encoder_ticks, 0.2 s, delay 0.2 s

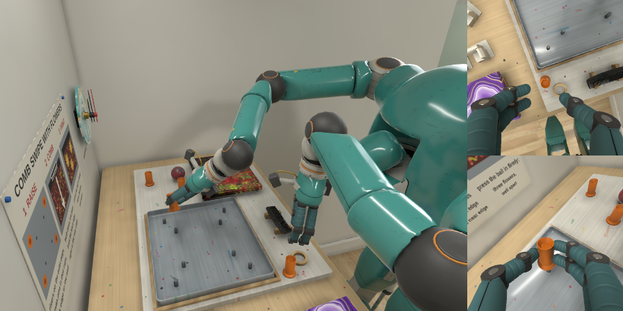R joints 93 31 -88 82 40 -81 -149, 641 -81 118, 69 -28 -67, -54 -81 -22, 18, tips 0 -16 145, 12 19 146, -12 18 146. L joints 79 52 -59 128 -100 96 -11, 365 104 152, 13 -3 -99, -19 -98 1, 41, tips 0 30 146, 12 -29 146, -12 -29 147. Torso joints 475. Base. Camera 558 630 613, -9 -88 -46, -99 10 1
3105,2396,1049,2977,2508,1130,353,18,0,-16,145,12,19,146,-12,18,146,2944,2645,1378,3507,906,3140,1919,41,0,30,146,12,-29,146,-12,-29,147,475,0,0,2048

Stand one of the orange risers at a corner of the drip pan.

3112,2388,952,2994,2368,1130,340,2,0,-8,142,12,12,144,-12,12,144,2944,2645,1378,3507,905,3140,1919,41,0,30,146,12,-29,146,-12,-29,147,475,0,0,2048
